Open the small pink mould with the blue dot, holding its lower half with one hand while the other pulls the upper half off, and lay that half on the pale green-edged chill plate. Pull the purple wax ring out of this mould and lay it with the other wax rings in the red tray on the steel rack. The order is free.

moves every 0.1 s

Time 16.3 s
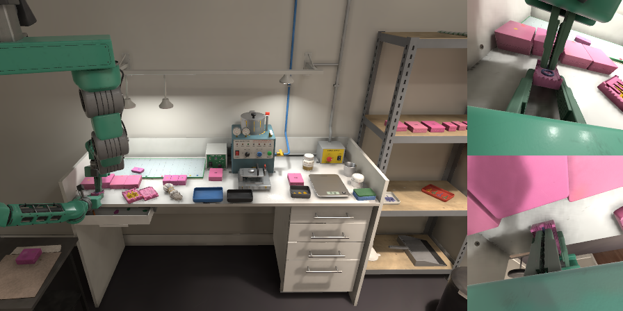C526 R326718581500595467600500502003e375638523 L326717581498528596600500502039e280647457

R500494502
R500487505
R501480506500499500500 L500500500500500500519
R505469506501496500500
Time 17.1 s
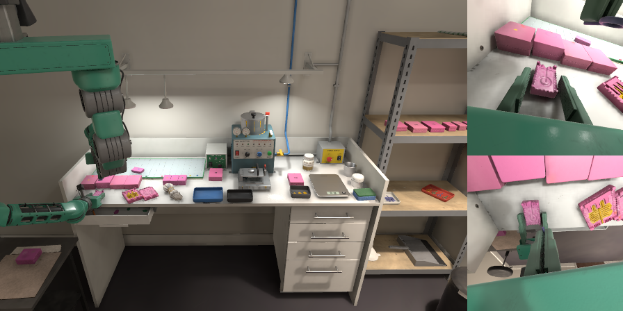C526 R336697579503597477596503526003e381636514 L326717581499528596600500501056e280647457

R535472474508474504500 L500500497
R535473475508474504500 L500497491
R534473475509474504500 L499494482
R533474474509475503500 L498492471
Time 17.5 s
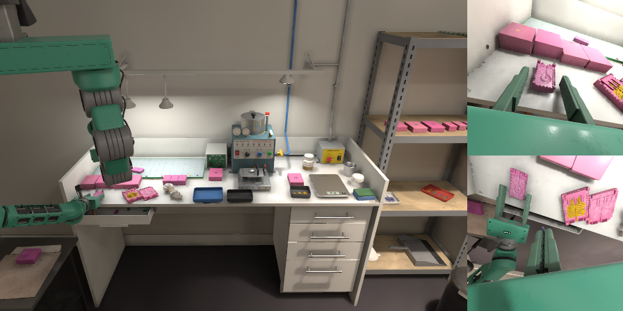C526 R350685569502600491580503560003e392634494 L326715576499528596600500501058e278647454

R531475476508477503500 L496490462
R524481482506482502500 L490489456
R516487488504487502500e510497475 L484489454
R508493494502493501500e505501488 L483491462
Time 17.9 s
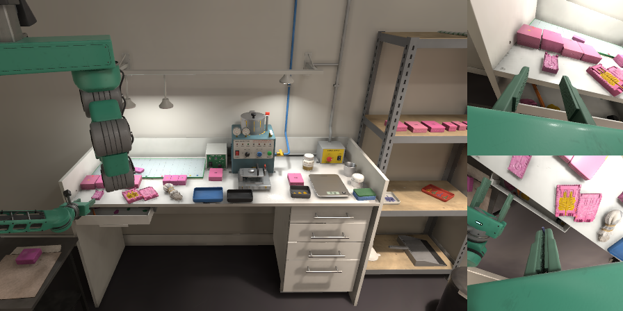C526 R359678562499600500564500577003e400630479 L322711557499528596600500501058e266644443

Re502502496 L486494474
L494496489
R500501500 L498499497
hold
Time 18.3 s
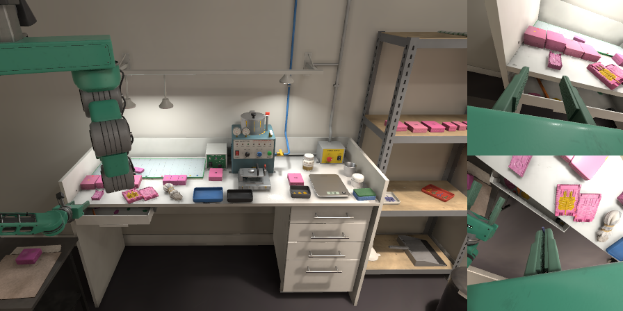C526 R359677561500600500563500577003e400631478 L319710553499528596600500502058e260641439

L500500500
hold
B498498501
B495494501
B492489502
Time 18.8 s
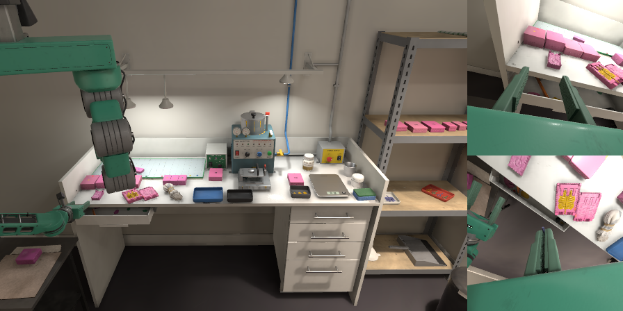C526 R361678561500600500563500578003e401631477 L320710552498528596600500502058e261641438

B489485504
B486481505
B482477506
R501500500 B479472507
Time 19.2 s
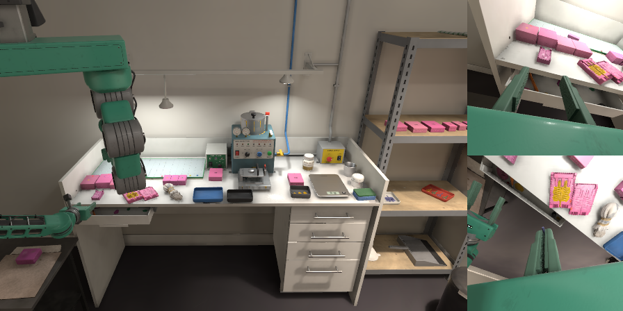C526 R370678558500600500562500578003e410631476 L329710549497528596600500503058e271641435

B476468508
B473465509
B471461510
B469458511
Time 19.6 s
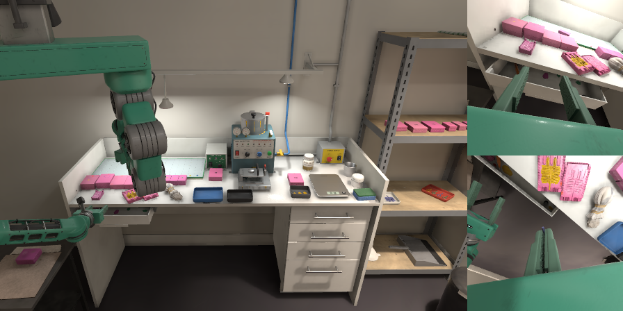C526 R386678554500600500560500580003e428631473 L346710543494528596600500506058e289641428

B466454511
B464452512
B462450513
B460447513
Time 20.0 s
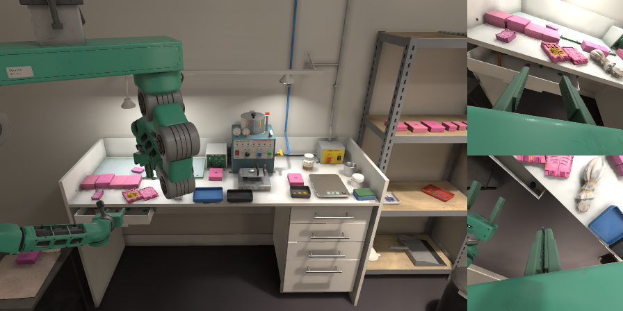C526 R408678549500600500557500582003e452631469 L368710537491528596600500510058e315641420

B458444514
B457442515
B456442515
B455440515
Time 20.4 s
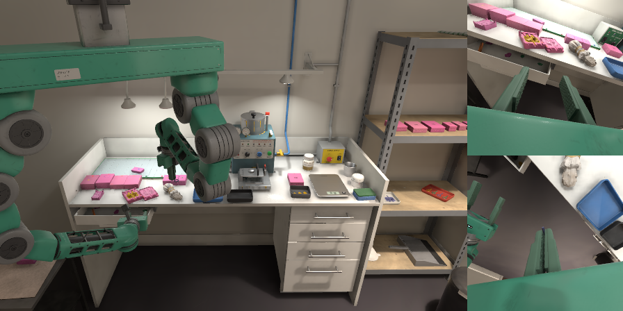C526 R434678544500600500553500585003e481631466 L395710530487528595599500514058e347641411

B455439515
B455439515
B454439515
B454438516
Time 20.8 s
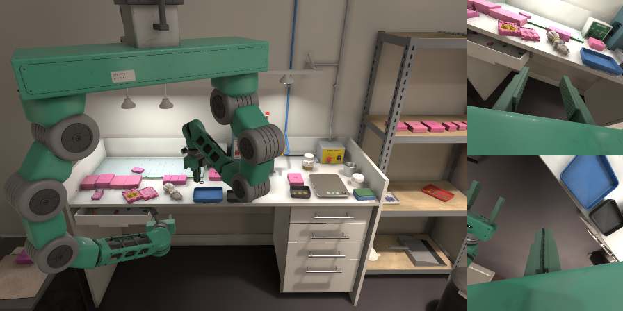C526 R462678540500600500549500587003e513631464 L424710524482528594598500518058e381641403

B454438516
B455440515
B455440515
B457442515
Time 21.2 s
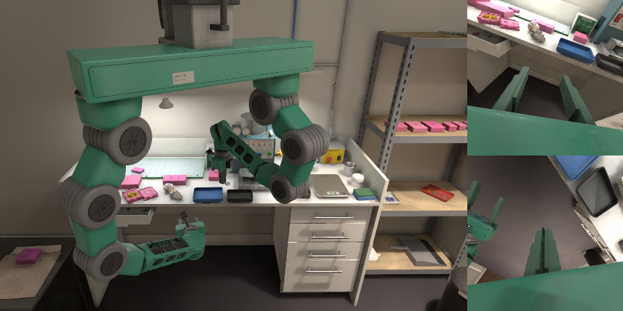C526 R491678537500600500545500589003e544631464 L453710519478528594597500523058e415641397

B458444514
B459446513
B461447513
B463450513
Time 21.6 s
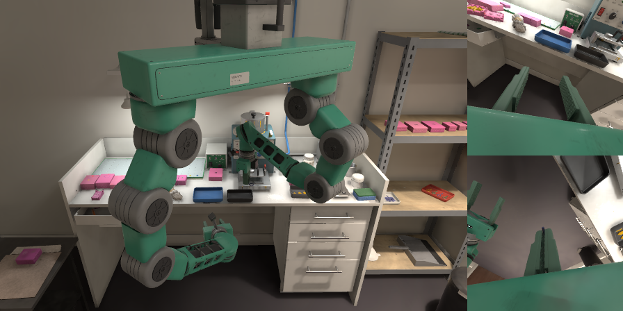C526 R515678535500600500542500591003e572631464 L479710517475528593596500527058e446641393

B465453512
B467457511
B470460510
B472463509
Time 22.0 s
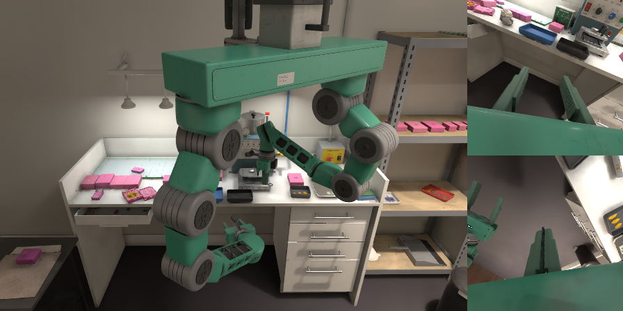C526 R535678535500600500539500592003e595631466 L499710515472528592596500530058e471641390

B475467508
B478471508
B481475507
B484479505
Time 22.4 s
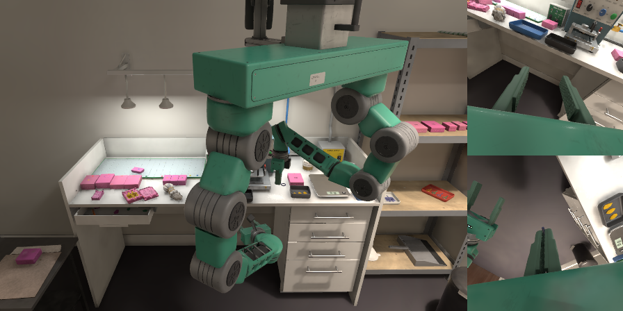C526 R548678535500600500537500593003e611631467 L512710515470528591595500532058e488641389

B487483504
B490487503
L499500500 B494491502
hold
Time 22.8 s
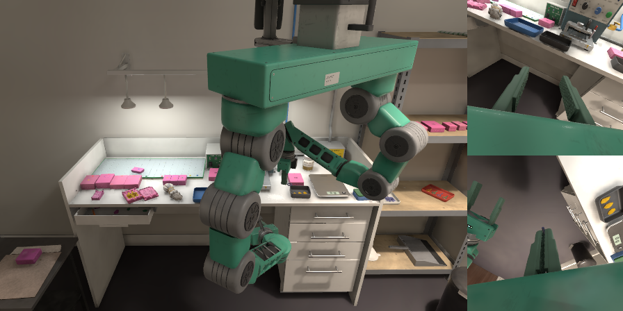C526 R554678535500600500536500593003e618631468 L518710514469528591595500532058e496641388

B498498501
B496496502
B492491503
B489486503
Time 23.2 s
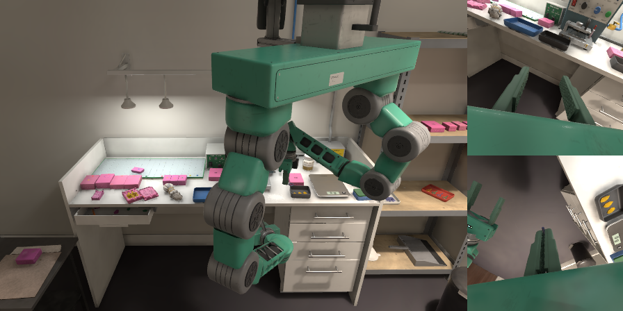C526 R556678535500600500536500593003e620631469 L520710514468528591594500533058e499641388

B486481504
B482477506
B479473507
B476469508
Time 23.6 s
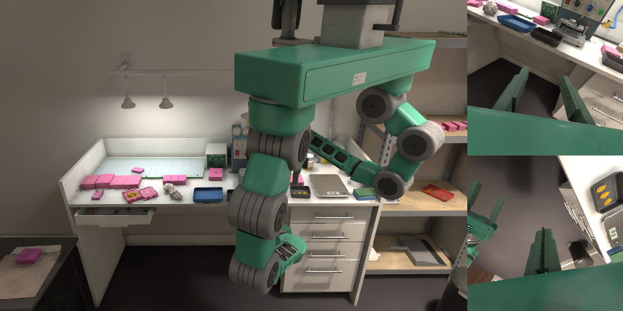C526 R567678535500600500534500594003e631631470 L532710514467528590594500535058e512641387

B474465509
B471462510
B469459510
B466456511
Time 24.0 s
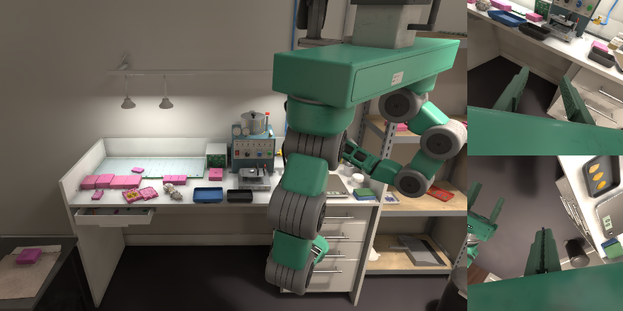C526 R585678537500600500531500595003e650631473 L551710514464528589593500537058e533641387

B464453512
B461450513
B459447514
B458445514
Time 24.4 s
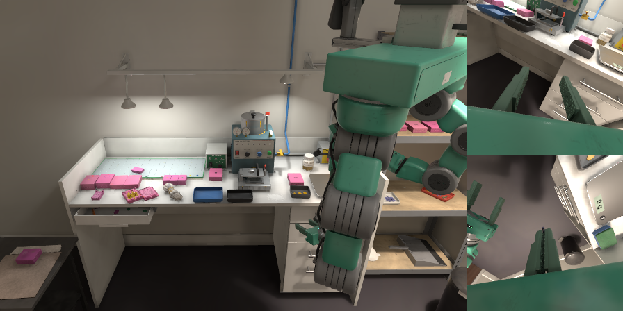C526 R609678538500600500528500596003e676631477 L575710514461528588591500541058e562641387

B457443515
B456442515
B455441515
B454440515
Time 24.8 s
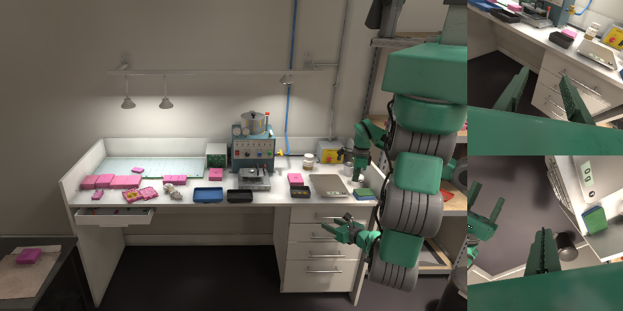C526 R636678542500600500523500597003e705631483 L603710516457528586589500545058e595641388

B454439515
B453438516
B453438516
B454440516
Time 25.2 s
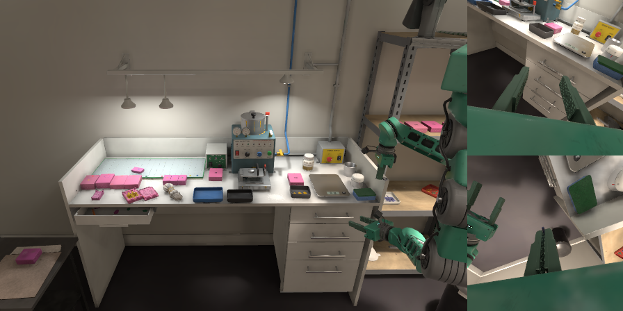C526 R664678547500600500519500598003e736631491 L633710520453528584587500549058e630641391

B455440515
B455441515
B456442515
B457444514
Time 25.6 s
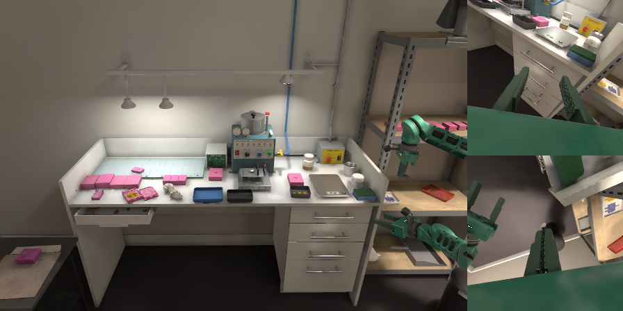C526 R691678553500600500514500599003e765631500 L661710524449528582585500553058e664641396

B458446514
B460448513
B463451513
B465454512
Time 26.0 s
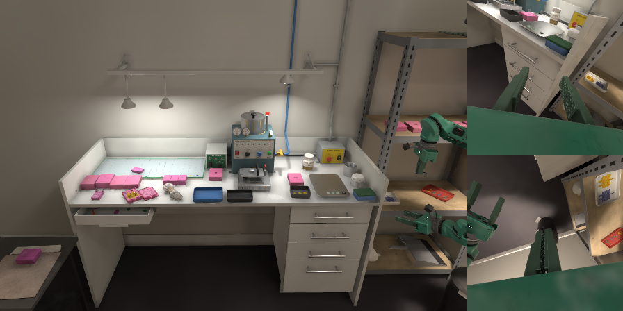C526 R714678559500600500511500599003e791631510 L685710529446528580583500556058e694641401

B467456511
B469459510
B471463510
B471470509
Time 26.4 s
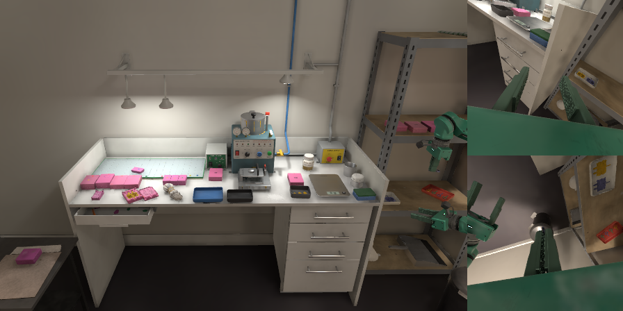C526 R731677564500600500508500600003e810631518 L703710534444528578581500558058e717641406

B472477508
B474483506
B479486505
B483489504
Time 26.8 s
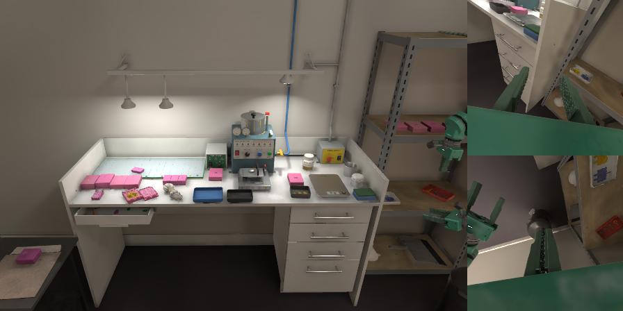C526 R742678563500600500506500600003e823631519 L715710532442528577580500560058e732641406

B487492504
B491494502
hold
hold
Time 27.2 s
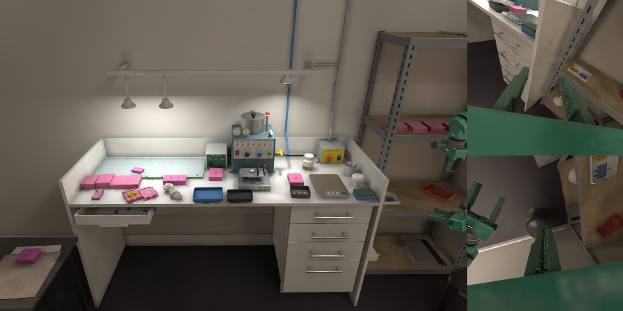C526 R746678563500600500505500600003e828631520 L719710532442528577580500560058e738641406

hold
hold
hold
hold
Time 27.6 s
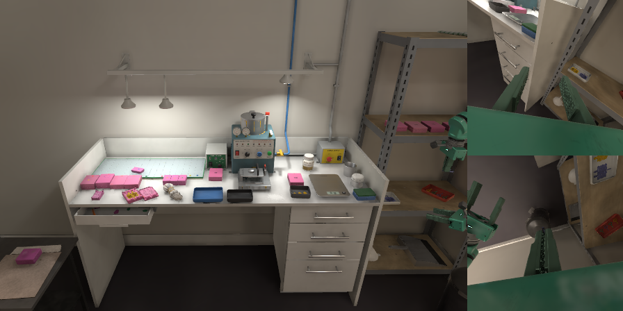C526 R745678563500600500505500600003e828631520 L718710532442528577580500560058e737641406

hold
R500501500 L500501500
R500504500e500504500 L500504500e500504500
R500509500e500510500 L500509500e500510500
R500515500e500516500 L500516500e500516499
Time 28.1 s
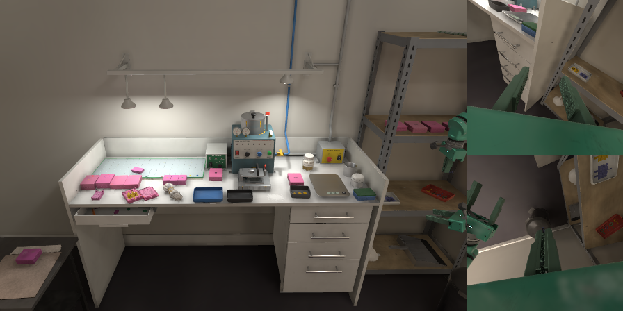C526 R745680563500600500505500600003e828632520 L718712532442528577580500560058e737643406

R500521500e500520500 L500521500e500520500
R500526500e501523500 L500526500e500523502
R500527500e501523500 L500526500e500523502
R500525500e500523500 L500525500e500523501
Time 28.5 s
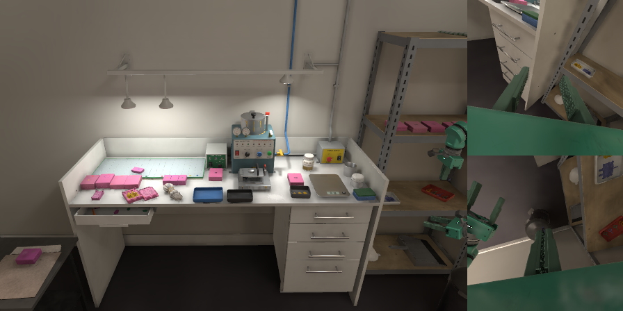C526 R745690563500600500505500600003e828641520 L718722532442528577580500560058e738652407

R500523500e500523500 L500523500e500523500
R500522500e500523500 L500523499e500523499
R500523500e500523500 L500523500e500523500
R500523500e500523500 L500523500e500523500
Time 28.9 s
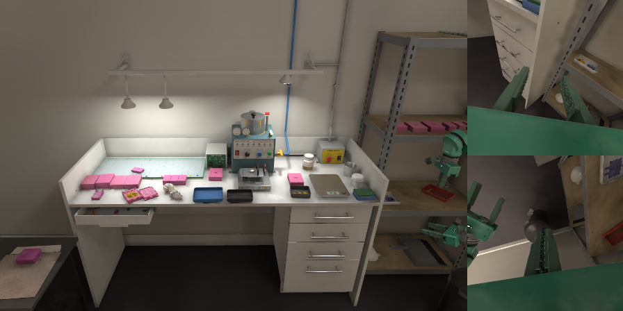C526 R745699563500600500505500600003e828651520 L718732532442528577580500560058e738662407

R500523500e500523500 L500523500e500523500
R500521500e500522500 L500521500e500522499
R500522499e500523500 L500523499e500522500
R500521500e500522500 L500522500e500522500
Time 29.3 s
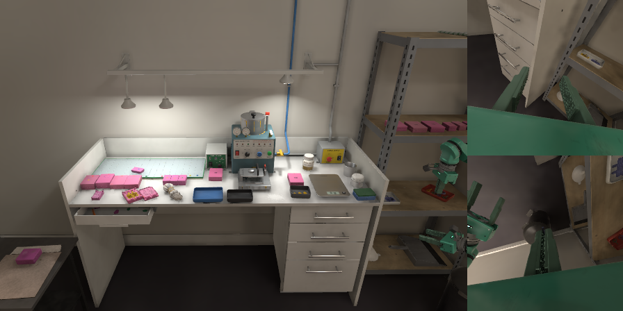C526 R745709563500600500505500600003e828661520 L718741532442528577580500560058e738671407

R500522500e500522500 L500522500e500522500
R500523500e500522500 L500521501e500522500
R500522500e500522500 L500522500e500522499
R500519500e500521500 L500519500e500522498
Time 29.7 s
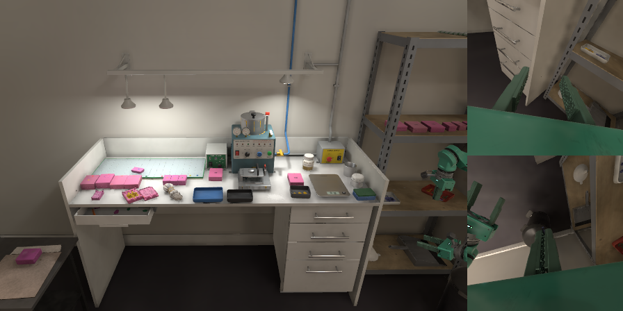C526 R745718563500600500505500600003e828670520 L718751532442528577580500560058e738681407

R500515500e500520500 L500515500e499520497
R500509500e499514500 L500510500e499513498
hold
hold
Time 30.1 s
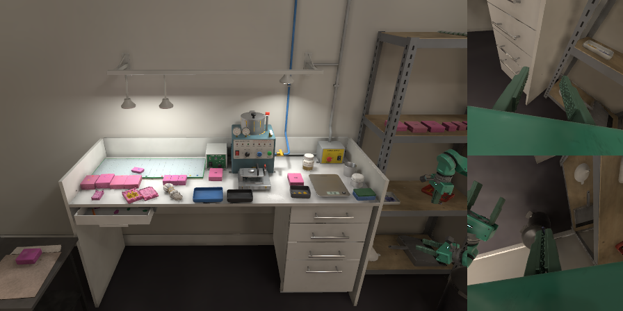C526 R745722563500600500505500600003e828676520 L718755532442528577580500560058e737686406

hold
hold
hold
R507508508500504500500e501506496 Le500499500
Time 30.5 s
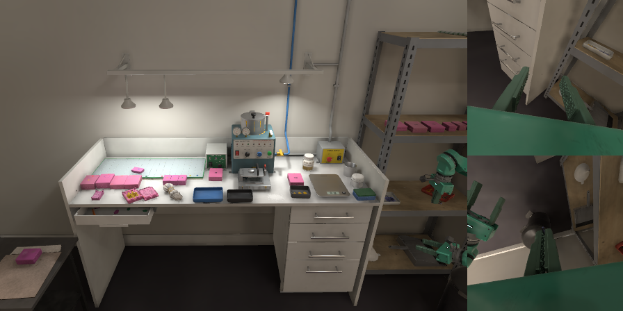C526 R746723564500600500506500600003e828676520 L718755532442528577580500560058e737686406

R515517517500509500500e502508490
R525527526500515500500e501508484 Le500500499
R532532533500519500500
R536535538501521500500
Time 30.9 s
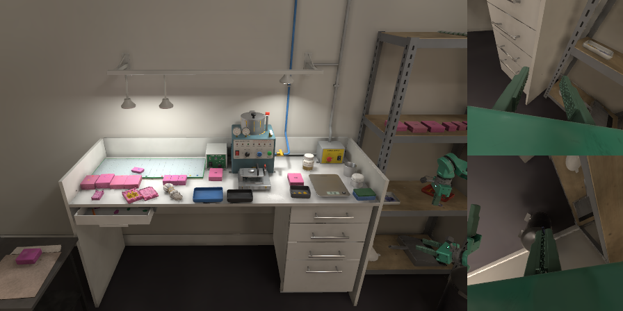C526 R757734575499600499528501596003e827679514 L718755532442528577580500560058e737686406

R537534541501520499500
R538530543501519499500 L500500500
R539526546501518500500
R540520547501516500500
